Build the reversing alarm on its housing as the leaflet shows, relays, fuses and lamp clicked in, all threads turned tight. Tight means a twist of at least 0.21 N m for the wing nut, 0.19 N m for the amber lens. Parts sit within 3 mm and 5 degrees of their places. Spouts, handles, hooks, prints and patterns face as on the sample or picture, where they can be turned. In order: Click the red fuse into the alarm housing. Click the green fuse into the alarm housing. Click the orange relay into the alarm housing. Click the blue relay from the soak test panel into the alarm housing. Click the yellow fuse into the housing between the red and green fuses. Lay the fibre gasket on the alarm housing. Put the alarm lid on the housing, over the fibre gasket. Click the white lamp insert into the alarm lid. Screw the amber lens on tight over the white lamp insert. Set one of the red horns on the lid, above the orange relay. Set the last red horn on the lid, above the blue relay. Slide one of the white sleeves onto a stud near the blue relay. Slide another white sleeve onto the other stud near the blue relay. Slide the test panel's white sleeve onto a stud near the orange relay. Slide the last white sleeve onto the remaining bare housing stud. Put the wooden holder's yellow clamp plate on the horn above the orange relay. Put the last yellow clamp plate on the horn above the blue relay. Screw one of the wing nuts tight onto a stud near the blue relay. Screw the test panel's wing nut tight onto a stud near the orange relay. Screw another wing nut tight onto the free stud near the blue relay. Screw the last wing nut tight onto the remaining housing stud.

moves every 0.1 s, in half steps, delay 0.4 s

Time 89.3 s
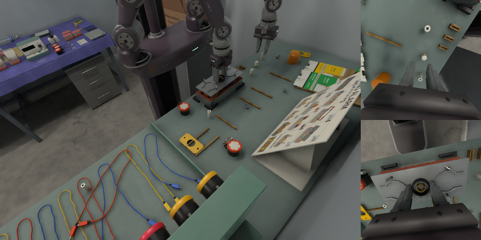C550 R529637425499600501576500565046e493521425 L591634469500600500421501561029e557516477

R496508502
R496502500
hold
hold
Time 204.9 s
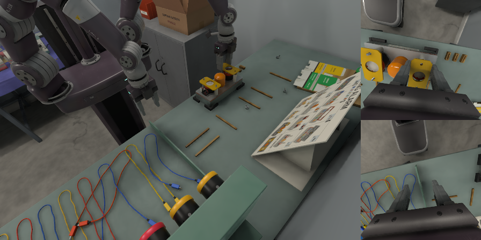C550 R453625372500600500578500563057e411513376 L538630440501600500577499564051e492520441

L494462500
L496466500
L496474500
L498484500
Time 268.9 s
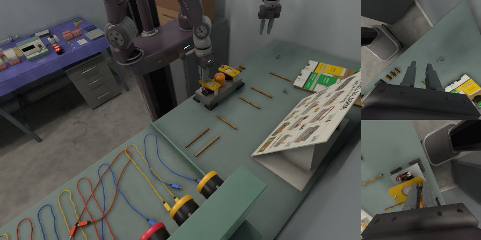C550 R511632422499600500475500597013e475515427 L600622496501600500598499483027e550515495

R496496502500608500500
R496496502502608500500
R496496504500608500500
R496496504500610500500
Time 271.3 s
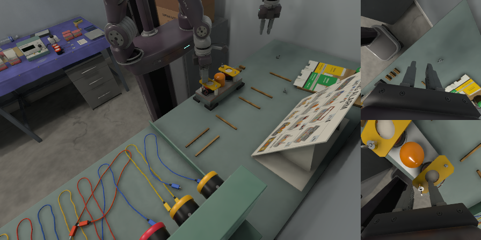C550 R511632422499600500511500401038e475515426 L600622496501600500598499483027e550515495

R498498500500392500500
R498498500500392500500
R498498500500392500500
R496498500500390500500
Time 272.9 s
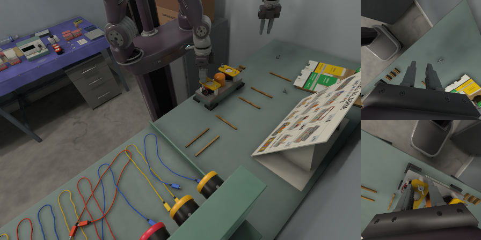C550 R510632422499600500500500600038e474515426 L600622496501600500598499483027e550515495

R498498500500392500500
R498498500500390500500
R498500500500392500500
R498500500500392498500
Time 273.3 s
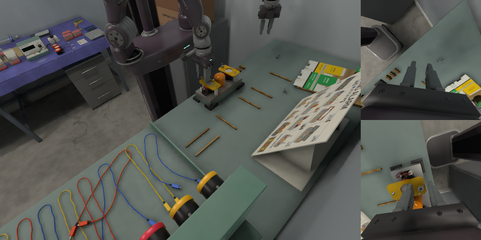C550 R510632422499600500427499568038e475515426 L600622496501600500598499483027e550515495

R498498500500392498500
R496498500500392500500
R496498500500392500500
R498498500500392500500
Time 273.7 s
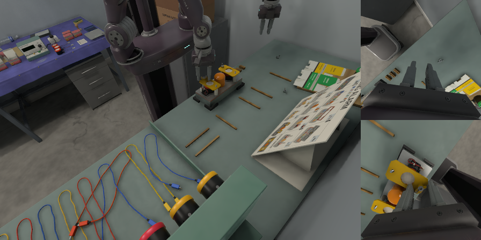C550 R510632422499600500400499491038e475515427 L600622496501600500598499483027e550515495

R498498500500400500500
R498498500500438500500
R498498500500478498500
hold
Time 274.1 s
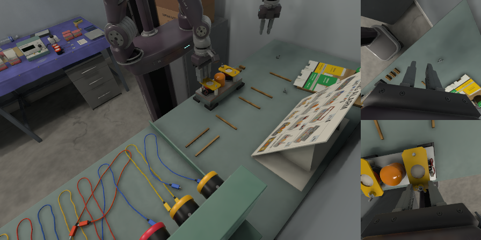C550 R510632422499600500439499421038e475515427 L600622496501600500598499483027e550515495

R496500500500502500462
hold
hold
hold
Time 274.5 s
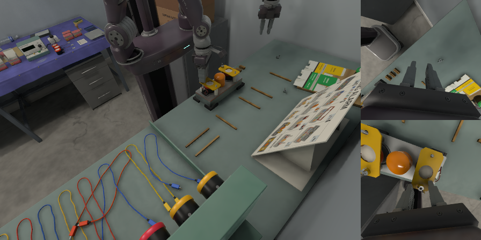C550 R510631422500600500464500407038e474515427 L600622496501600500598499483027e550515495

R498498500500508500500
R498498500500546500500
R498500500500586500500
R498500500500604500500
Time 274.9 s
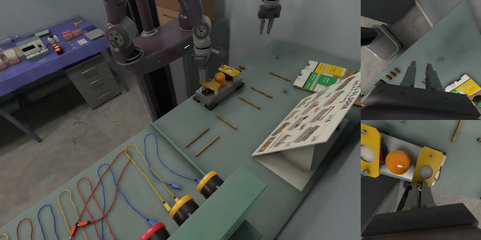C550 R510632422499600500463499407013e475515427 L600622496501600500598499483027e550515495

R498500500500608500500
R498500500500608500500
R498500498500608498500
R496500498500608498500
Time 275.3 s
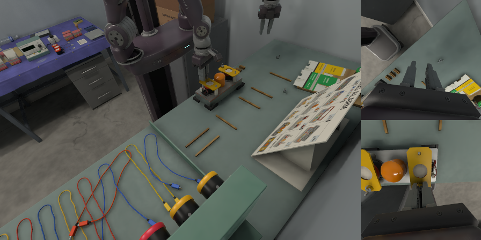C550 R510632422499600500420499440012e475515427 L600622496501600500598499483027e550515495

R496500498500608500500
R496500498500608500500
R496500498500608500500
R496500500500608500500
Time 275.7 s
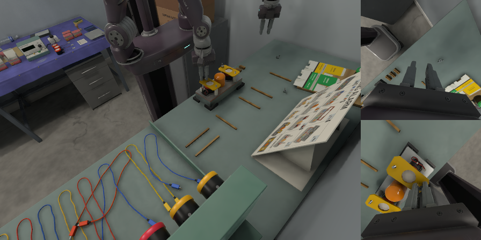C550 R510632422499600500402499518012e475515427 L600622496501600500598499483027e550515495

R496500500500610500500
R496500500500608500500
R494500500500608500500
R494500500500608500500
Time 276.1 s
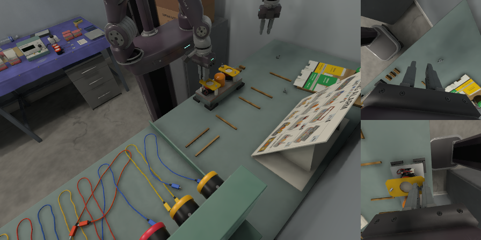C550 R511632422499600500447500585012e475515427 L600622496501600500598499483027e550515495

R494500500500608500500
R494500500500608500500
R496500502500608500500
R496500502500608500500
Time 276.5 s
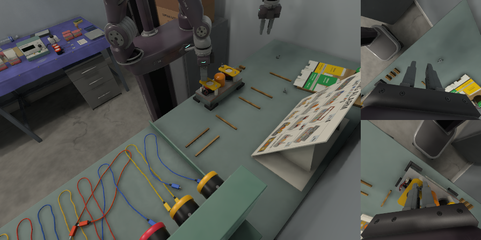C550 R511632422499600500526500596012e475515426 L600622496501600500598499483027e550515495

R496500502500610500500
R496500502500608502500
R496500502500608502500
R496500502500608500500
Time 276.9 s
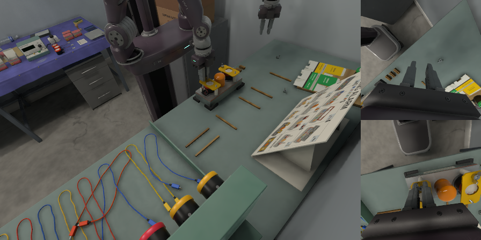C550 R511632422500600500589500546012e475515426 L600622496501600500598499483027e550515495

R496500502500608500500
R498500502500608500500
R498500502500608500500
R498500502500610500500
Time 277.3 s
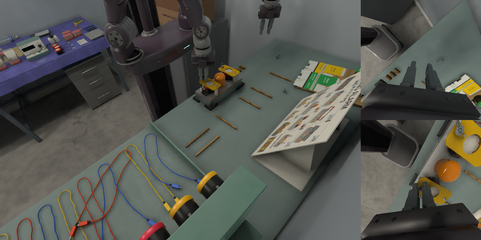C550 R510632422499600500594501466012e475515426 L600622496501600500598499483027e550515495

R498500502500602500500
R498500500500562500500
R498500500502520500500
hold
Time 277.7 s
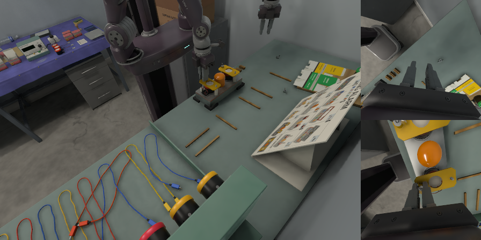C550 R510632422499600500538500407012e475515427 L600622496501600500598499483027e550515495

hold
R498500500500500500525
hold
hold
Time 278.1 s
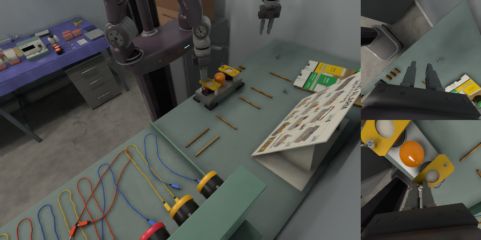C550 R510632422499600500511500401012e475515426 L600622496501600500598499483027e550515495

hold
hold
hold
R498498500500492500500
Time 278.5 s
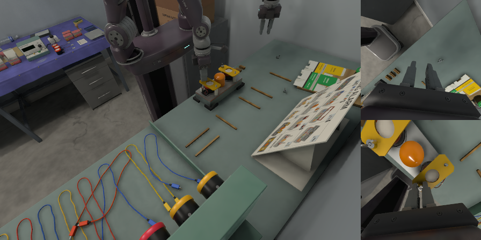C550 R510632422499600500511500401012e475515427 L600622496501600500598499483027e550515495

R498496500500454500500
R498496500500414500500
R498498500500396500500
R496498500502392500500
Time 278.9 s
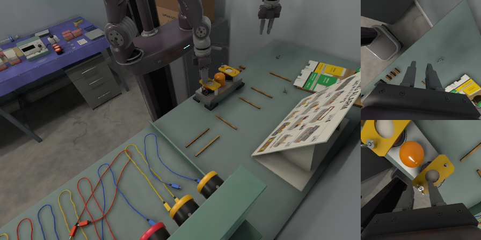C550 R510632422499600500513500401037e475515426 L600622496501600500598499483027e550515495

R496498500502390500500
R498500500500390500500
R498500500500392498500
R496498502500392500500
